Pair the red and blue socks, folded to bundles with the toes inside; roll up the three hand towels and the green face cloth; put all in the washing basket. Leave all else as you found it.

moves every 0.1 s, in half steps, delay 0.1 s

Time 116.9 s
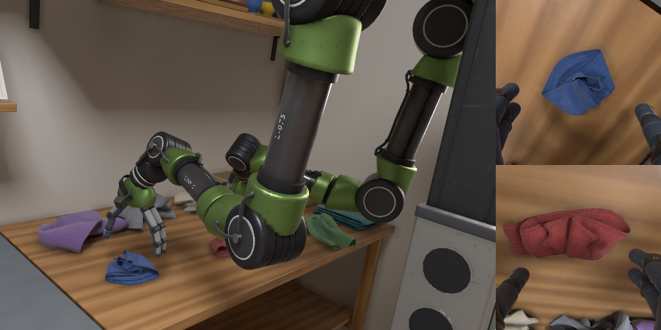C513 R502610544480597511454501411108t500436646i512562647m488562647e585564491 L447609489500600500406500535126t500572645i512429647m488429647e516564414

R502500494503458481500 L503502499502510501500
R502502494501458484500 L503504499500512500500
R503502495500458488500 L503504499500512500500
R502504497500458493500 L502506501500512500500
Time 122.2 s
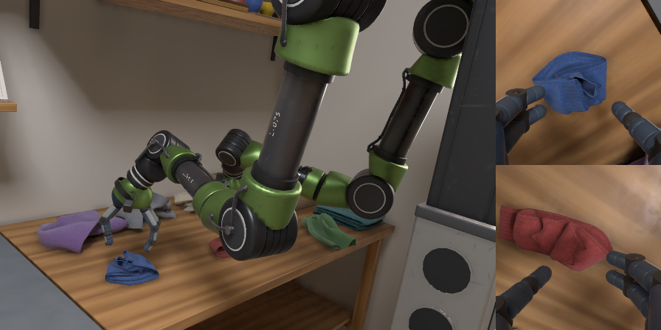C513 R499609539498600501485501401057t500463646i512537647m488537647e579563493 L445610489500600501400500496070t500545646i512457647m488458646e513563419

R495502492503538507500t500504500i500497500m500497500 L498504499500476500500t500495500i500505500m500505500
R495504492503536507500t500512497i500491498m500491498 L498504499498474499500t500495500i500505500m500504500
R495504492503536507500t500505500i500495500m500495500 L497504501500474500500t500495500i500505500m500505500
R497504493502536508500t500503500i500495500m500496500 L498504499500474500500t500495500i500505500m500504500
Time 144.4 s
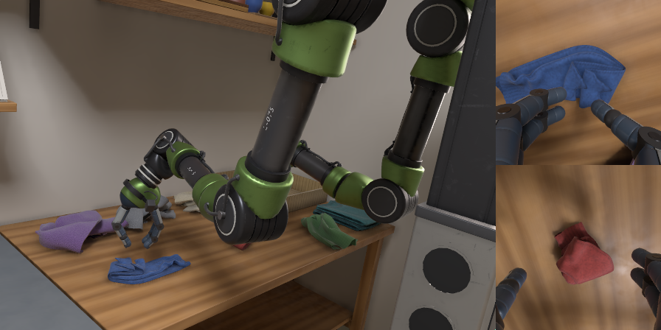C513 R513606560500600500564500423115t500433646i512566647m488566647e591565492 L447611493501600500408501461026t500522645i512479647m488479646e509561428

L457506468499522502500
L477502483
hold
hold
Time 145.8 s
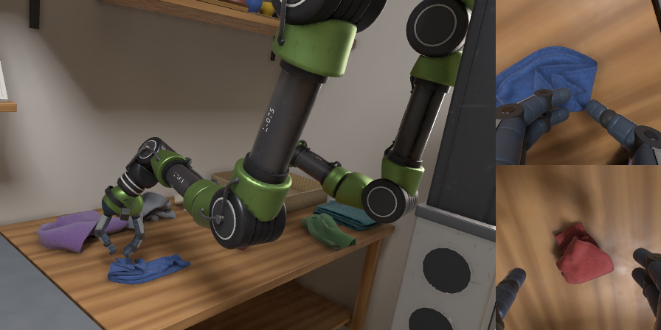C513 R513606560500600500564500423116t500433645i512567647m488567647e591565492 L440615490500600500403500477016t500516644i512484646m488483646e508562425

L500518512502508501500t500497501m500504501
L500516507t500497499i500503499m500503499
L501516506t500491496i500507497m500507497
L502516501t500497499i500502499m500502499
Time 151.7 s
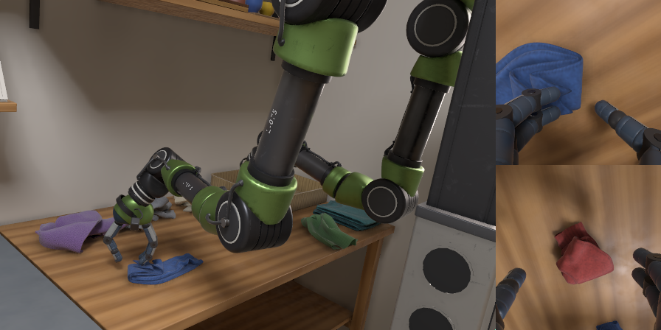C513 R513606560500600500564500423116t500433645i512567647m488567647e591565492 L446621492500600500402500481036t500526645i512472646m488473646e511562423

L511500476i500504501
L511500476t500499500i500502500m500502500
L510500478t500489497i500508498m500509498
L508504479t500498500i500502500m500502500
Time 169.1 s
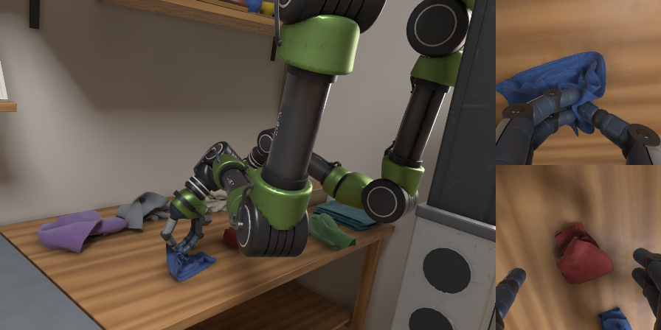C513 R513606560500600500564500423116t500433645i512567647m488567647e591565492 L473614499490599509419497441000t500507642i512493645m488492644e518564421

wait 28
L513500509501494503500
L524504518502488508500
L533508526502484511500
L536510525501484510500
L535514527499486509500
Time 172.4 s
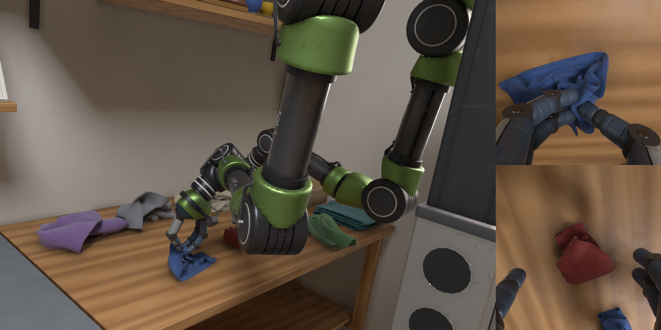C513 R513606560500600500564500423116t500433645i512567647m488567647e591565492 L476615501486599509423495437000t500507642i512493645m488492644e519563423

L532516525495488508500
L528520523491488506500
L525520521490488505500
L519518515
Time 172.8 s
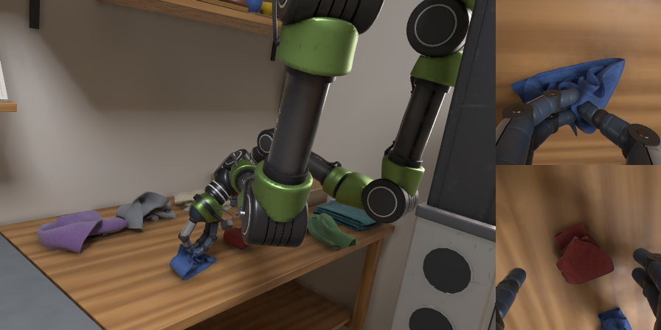C513 R513606560500600500564500423116t500433645i512567647m488567647e591565492 L481617505480598506428490432000t500507642i512493645m488492644e519562430

L512516508
L507512504498498499500
L504510500
L503504499498500499500
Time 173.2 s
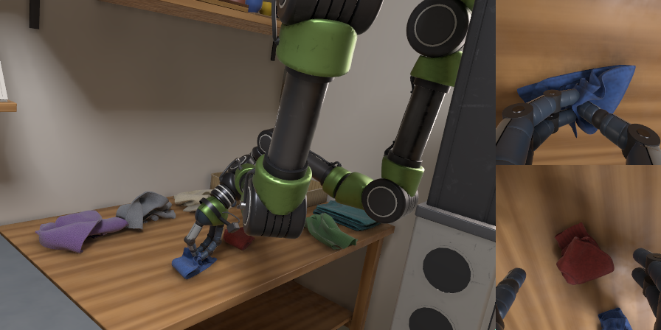C513 R513606560500600500564500423116t500433645i512567647m488567647e591565492 L484621508478598501431486429000t500507642i512493644m488492644e519560434

L501502498
hold
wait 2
L503498499501500498500t500485493i500513494m500512495
Lt500487494i500512495m500511495
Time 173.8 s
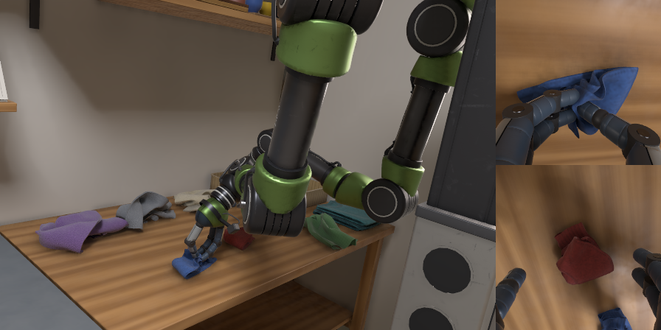C513 R513606560500600500564500423116t500433645i512567647m488567647e591565492 L484622508479598500431485429000t500507642i512493644m488492644e519560435

L503498502t500491497i500508497m500508497
L503498502501500498500t500501501i500499500m500499500
L503496502t500508503i500493502m500494502
L503496502503500499500t500510503i500491502m500492502
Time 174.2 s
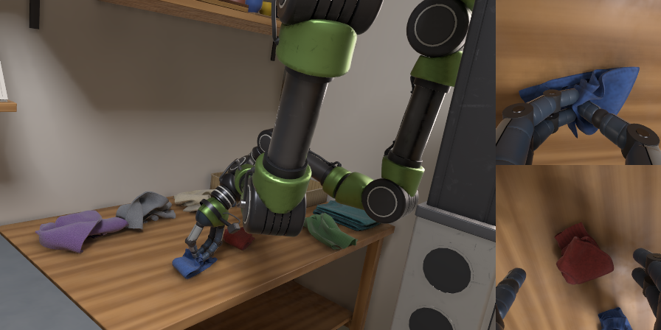C513 R513606560500600500564500423116t500433645i512567647m488567647e591565492 L485622509480598501431486429000t500508643i512492645m488491645e519560436

L503496502503500499500t500512502i500490501m500491501
L504498500t500506501i500495500m500495500
L504498500501500498500t500505500i500495500m500496500
L504498500502500497500t500503500i500496500m500496500
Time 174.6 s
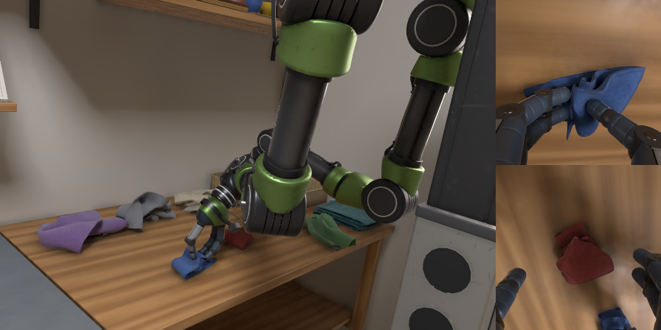C513 R513606560500600500564500423116t500433645i512567647m488567647e591565492 L485621509480598502431487429020t500519645i512482647m488482646e519560436

L503496502t500504500i500496500m500496500
L502494501504502498500t500504500i500496500m500496500
L500482500505510496500i500496500m500496500
L498470496508518495500t500503500i500496500m500496500
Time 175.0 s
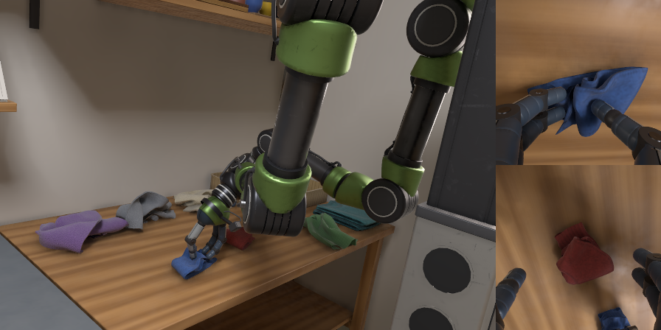C513 R513606560500600500564500423116t500433645i512567647m488567647e591565492 L486621510482598503431489429028t500524646i512478647m488478646e519560435

L494462494509524494500t500503500i500497500
L494462491509528494500t500504500i500496500m500496500
L491466492504532493500t500504500
L489474491497536493500t500504500i500496500m500496500
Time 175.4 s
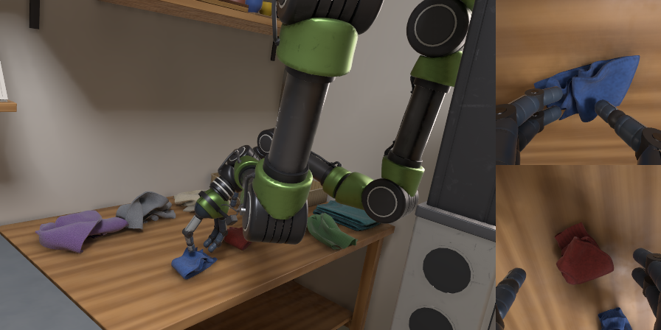C513 R513606560500600500564500423116t500433645i512567647m488567647e591565492 L485615510486599510422495438036t500527646i512474647m488474647e520562430

L488480492492536495500t500503500i500496500m500496500
L487484491492538495500t500503500i500496500m500496500
L487486491492538495500t500504500i500496500m500496500
L488486490490538494500t500504500i500497500m500496500
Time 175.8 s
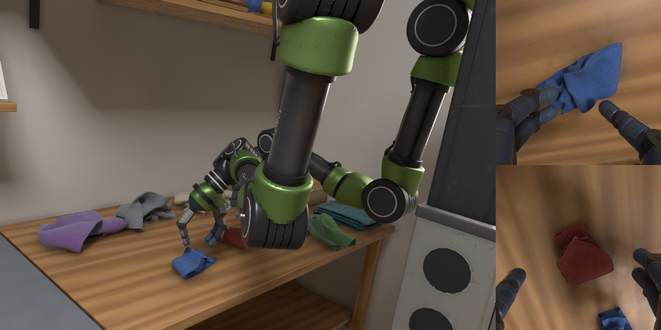C513 R513606560500600500564500423116t500433645i512567647m488567647e591565492 L483611509492599509410497456045t500531646i512469647m488470647e519562427

L488486490490538494500t500504500i500496500m500496500
L488484490492538495500t500504500i500496500m500496500
L488484490492538495500t500504500i500496500m500496500
L489486491490536496500
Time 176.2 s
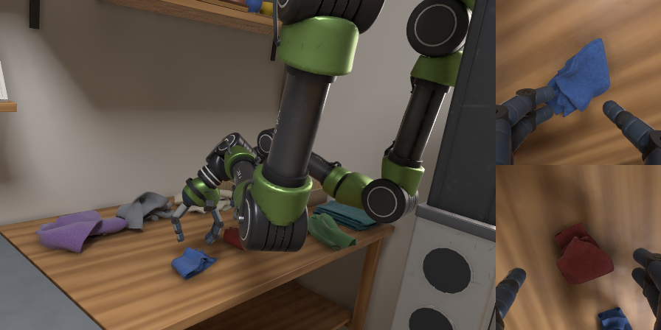C513 R513606560500600500564500423116t500433645i512567647m488567647e591565492 L481609507497600505403499475052t500535646i512466647m488466647e519563425

L493490493492524497500i500498500
hold
L499496497500504500500
hold
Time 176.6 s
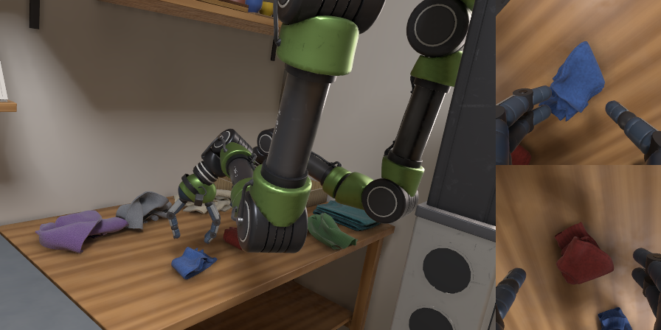C513 R513606560500600500564500423116t500433645i512567647m488567647e591565492 L480607506500600500400500494059t500538646i512463647m488463647e518563424

L501498498
hold
L503502499502494501500t500497500i500502500m500502500
L507504500503482502500t500494499i500505499m500504499
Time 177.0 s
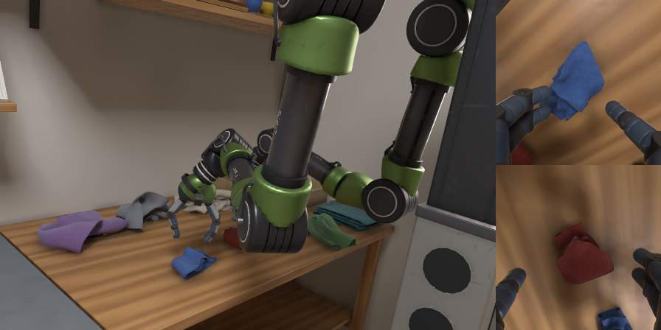C513 R513606560500600500564500423116t500433645i512567647m488567647e591565492 L480607506500600500400500495059t500539646i512463647m488463647e518563424

L512508500505472503500t500498500i500502500m500502500
L516508501507466504500t500492498i500507499m500507499
L516510501508464505500t500499500i500501500m500500501
L516510501508464505500t500495500i500504500m500504500
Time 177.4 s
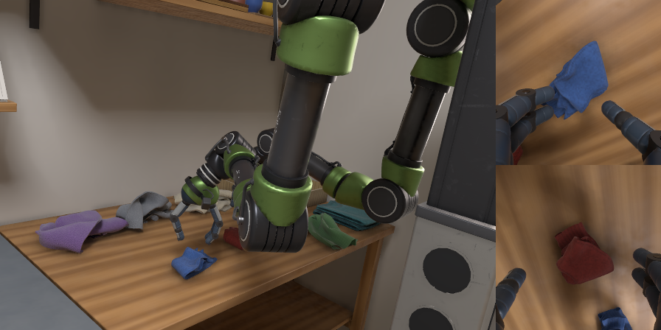C513 R513606560500600500564500423116t500433645i512567647m488567647e591565492 L481609506498600503402499479048t500532645i512468646m488467646e519563425

L515510498508464505500t500500501i500501500
L515510498507464504500t500497500i500503500
L514512500507464504500t500499500m500503500
L513514501507464504500t500496500i500503500
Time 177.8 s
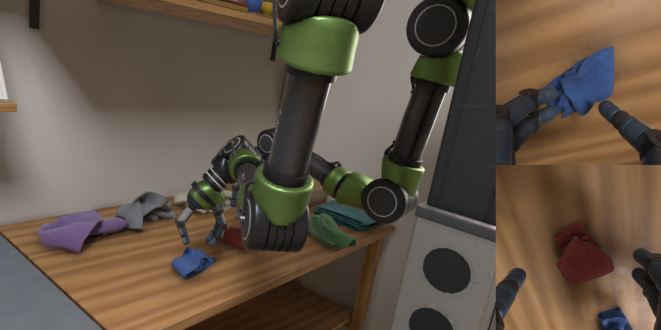C513 R513606560500600500564500423116t500433645i512567647m488567647e591565492 L484610507494600507408497460044t500531645i512469646m488469646e519563425

L513516501506466502500t500491498i500507499m500507499
L512518500506466502500t500499500i500501500m500501500
L512520500507466500500t500494499i500506499m500506499
L512520500507466500500t500502502i500501501m500501501
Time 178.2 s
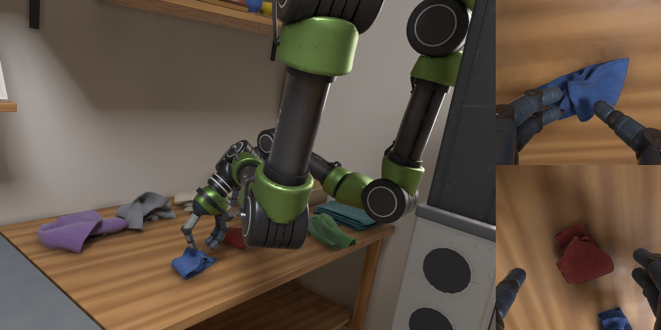C513 R513606560500600500564500423116t500433645i512567647m488567647e591565492 L486614507490599509420498440034t500525644i512474646m488474646e520562427

L510516499506472502500t500497500i500502500m500502500
L508508498t500502501i500499501m500499501
hold
hold
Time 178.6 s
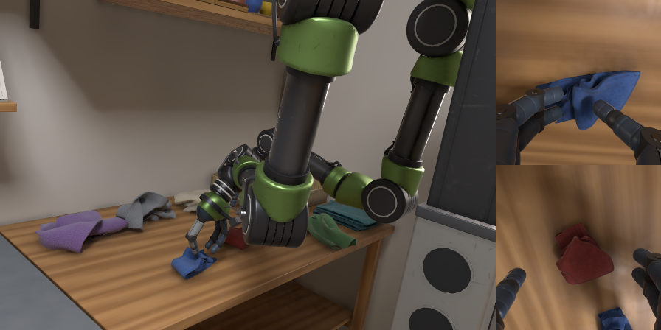C513 R513606560500600500564500423116t500433645i512567647m488567647e591565492 L487616508488599511430499429032t500524645i512475646m488475646e520562429

hold
L498508496499498497500t500501500
L495516497498498496500
L495522497496500495500
L495522497496500495500
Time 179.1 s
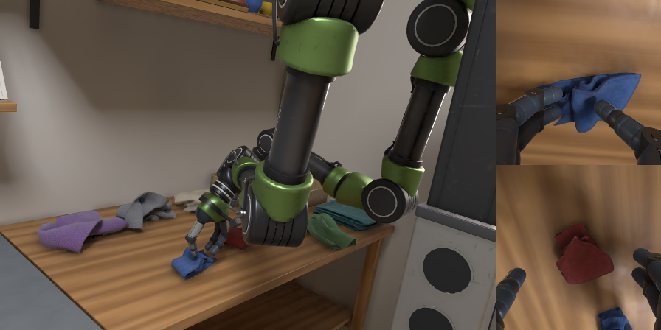C513 R513606560500600500564500423116t500433645i512567647m488567647e591565492 L487618507489599510431500428034t500526645i512475647m488474647e519562429

L496522495496500495500
L496520495496500495500
L498514496
hold
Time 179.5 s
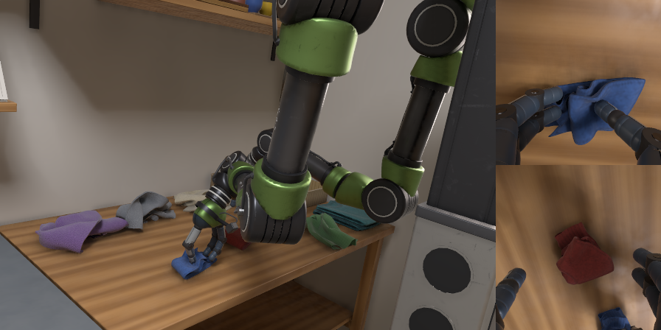C513 R513606560500600500564500423116t500433645i512567647m488567647e591565492 L486622507492599507431500428035t500526645i512475647m488474647e519561430

hold
hold
Lt500495499i500504499m500504499
L499500497t500490497i500508498m500508498
Lt500487496i500510497m500510497
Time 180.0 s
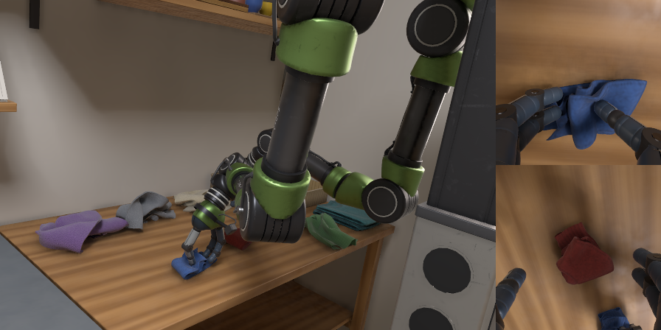C513 R513606560500600500564500423116t500433645i512567647m488567647e591565492 L486623507493600507431500428033t500525645i512475647m488475647e518561431

Lt500488496i500510497m500510497
Lt500491497i500508498m500508498
Lt500494498i500506499m500507499
L499498497t500496500i500504500
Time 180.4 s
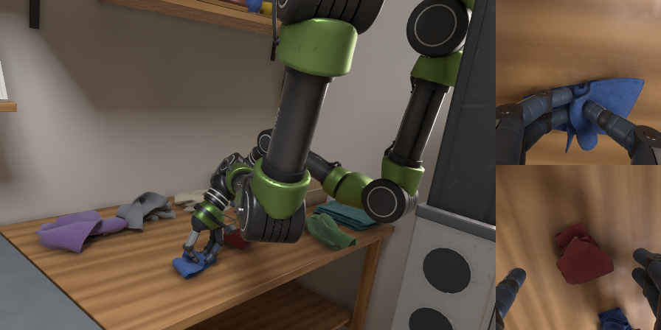C513 R513606560500600500564500423116t500433645i512567647m488567647e591565492 L486623507493600507431500428010t500513641i512485644m488485644e518561431

Lt500496500i500504500m500504500
hold
Lt500498500
Lt500498500i500503500m500504500
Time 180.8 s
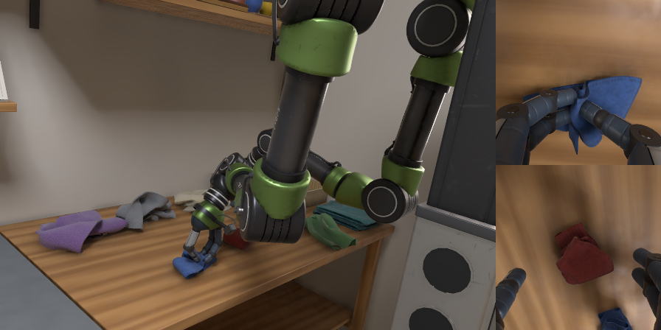C513 R513606560500600500564500423116t500433645i512567647m488567647e591565492 L486623507493600507431500428002t500509642i512490644m488489644e518561431

Lm500503500
Lt500492497i500507498m500508498
L499498497t500490496i500508497m500509497
Lt500485493i500512495m500513494
hold
Lt500488495i500509497m500511496
L499500497t500484492i500513495m500514494
Lt500483491i500514494m500516493
Lt500482490i500515493
Lm500516492
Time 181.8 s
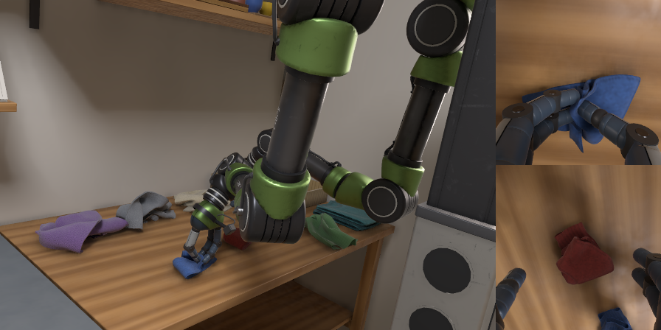C513 R513606560500600500564500423116t500433645i512567647m488567647e591565492 L486623506493600507431500428000t500507642i512493644m488491645e518561431

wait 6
L497486493503502502500
L495474490504504505500
L491466485506506506500
L491464485505508508500
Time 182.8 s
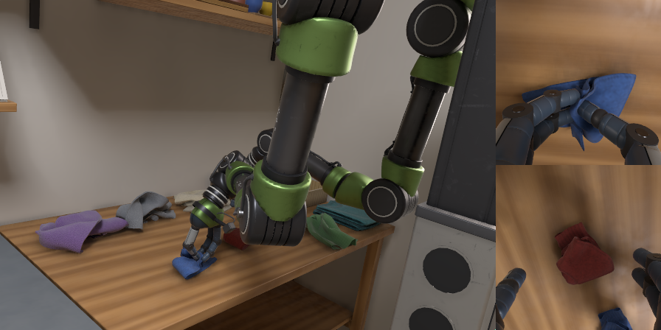C513 R513606560500600500564500423116t500433645i512567647m488567647e591565492 L485620506491599508429500429000t500507642i512493644m488491645e519562429

L489464484505508508500
L488462485503508507500
L486464484503512507500
L483464482501514506500
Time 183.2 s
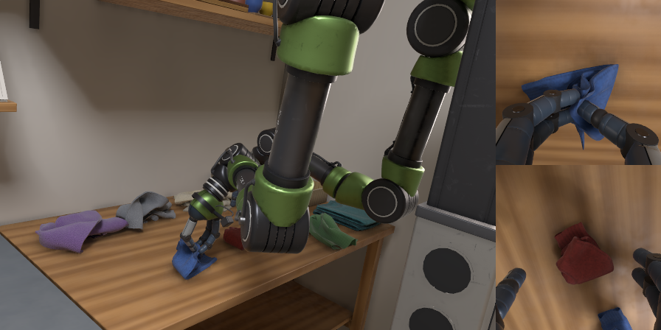C513 R513606560500600500564500423116t500433645i512567647m488567647e591565492 L483614503488599511426499433000t500506642i512493644m488491645e519563424

L481464481500518507500
L480464480498518506500
L480464480498518506500
L481466481501518506500
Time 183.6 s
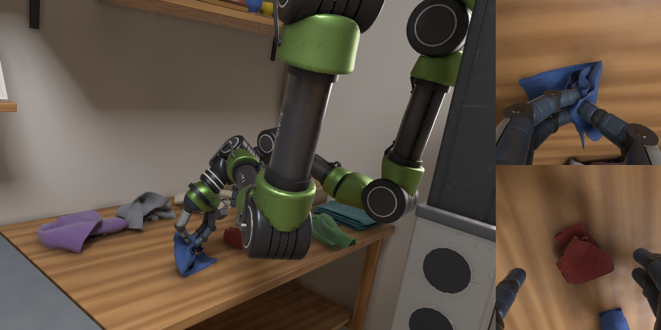C513 R513606560500600500564500423116t500433645i512567647m488567647e591565492 L480609501486598513420496440000t500506642i512493644m488491645e520564420

L485468483500516504500
L487470487500514504500
L489472491498512503500
L491476492499510502500
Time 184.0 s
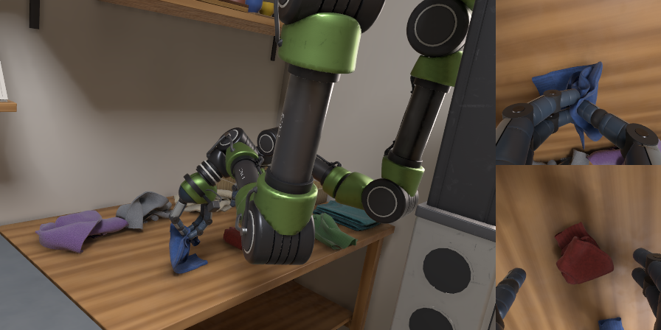C513 R513606560500600500564500423116t500433645i512567647m488567647e591565492 L477602498485598514414494449000t500506642i512493644m488491645e520564417

L494482494499508502500
hold
hold
hold
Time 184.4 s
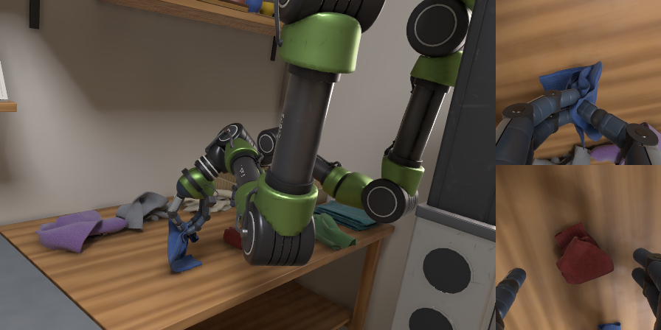C513 R513606560500600500564500423116t500433645i512567647m488567647e590565492 L475600497485598514412493453000t500506642i512493645m488491645e520564416

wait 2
L491518487499498497500
L483536478498496496500
L476548470498494496500
L476548471498494496500
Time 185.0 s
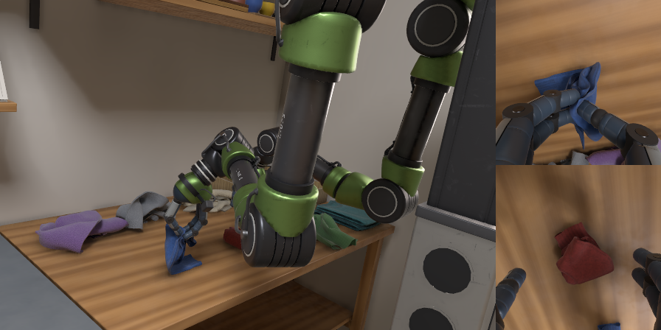C513 R513606560500600500564500423116t500433645i512567647m488567647e590565492 L474604495486598513413494451000t500506642i512493645m488491645e520565415

L481544474499492494500
L488538478497490493500
L494534487497490493500
L498528492498488496500
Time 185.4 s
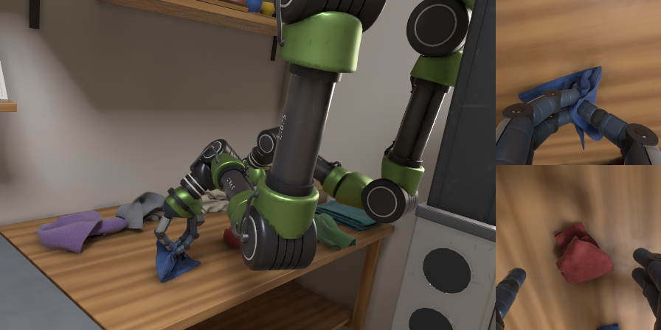C513 R513606560500600500564500423116t500433645i512567647m488567647e591565492 L471611491489599511415496447000t500506642i512493645m488491645e520565413

L506524502494486501500
L514518511491486506500
L519512519489484510500
L521510523491484511500
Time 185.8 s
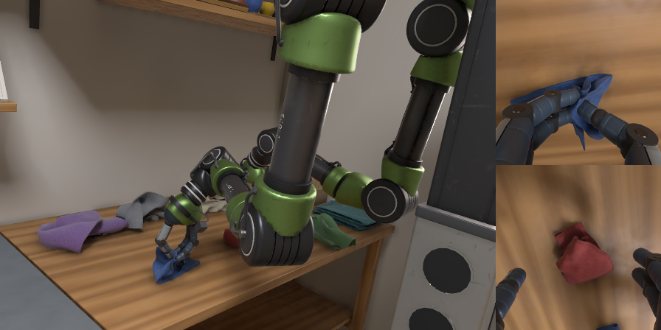C513 R513606560500600500564500423116t500433645i512567647m488567647e591565492 L471616492487599506420493441000t500506642i512493644m488491645e520564416

L522512521490488508500
L520514520490492505500
L519514519490494505500
L517516518490494505500
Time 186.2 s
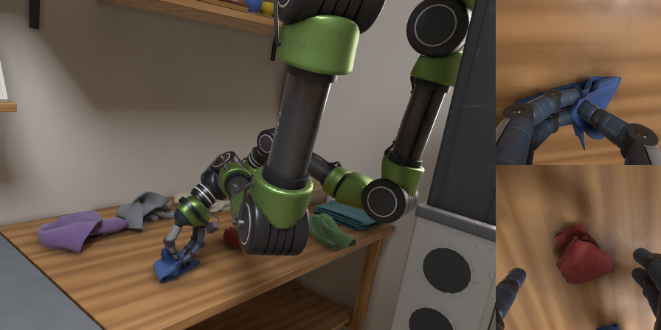C513 R513606560500600500564500423116t500433645i512567647m488567647e591565492 L475618495482598499425486436000t500506642i512493644m488491645e519563422

L518518516490496505500
L516518515491496504500
L512510510
hold
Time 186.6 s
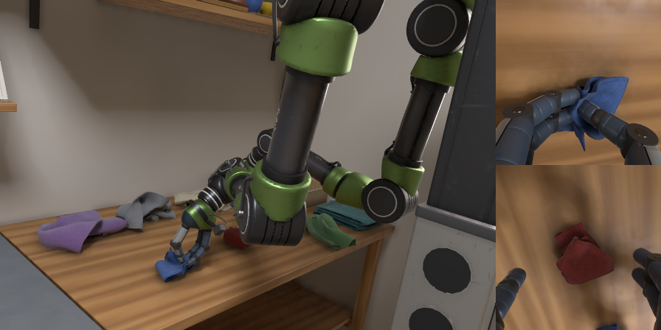C513 R513606560500600500564500423116t500433645i512567647m488567647e591565492 L478621498479598493427479435000t500506642i512493644m488491645e518562429

L503500499
hold
hold
L487484487507502497500
L474470474514504493500
